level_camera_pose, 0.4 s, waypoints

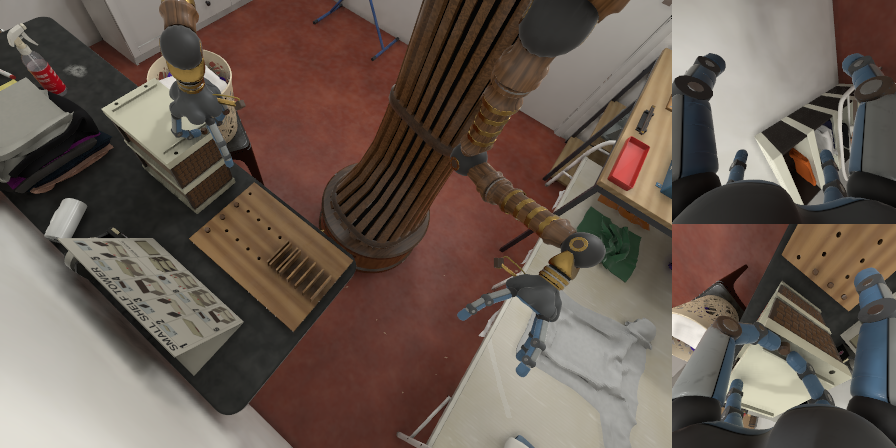R -298 765 645, -10 99 7, -76 -3 -65, 20, tips 0 -20 162, 122 0 174, 0 19 162, -122 0 174. L 475 803 105, -56 57 -60, -4 71 71, 195, tips 0 110 179, 110 0 179, 0 -110 179, -110 0 179. Base. Camera 1803, 9 90 44, 99 -10 0
R425691411490599507424497435020t500500500i500500500m500500500r500500500 L619701276444557440496571571195t500500500i500500500m500500500r500500500 B500500500

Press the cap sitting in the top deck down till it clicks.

R426688411497600502425499434022t500499501i522500484m500501501r478500485 L619701276444557440497571571195
